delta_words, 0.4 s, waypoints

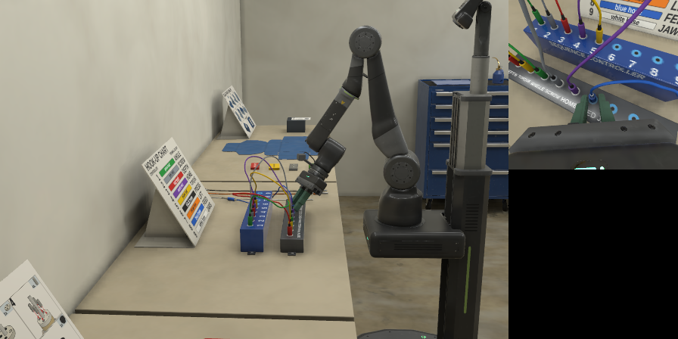R 122 621 1904, -59 76 -26, -41 -1 91, 20. Base. Camera 1487, -1 25 97, 100 2 0

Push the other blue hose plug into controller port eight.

R right 12 up 11 away 6 tipaway 0 B500500500
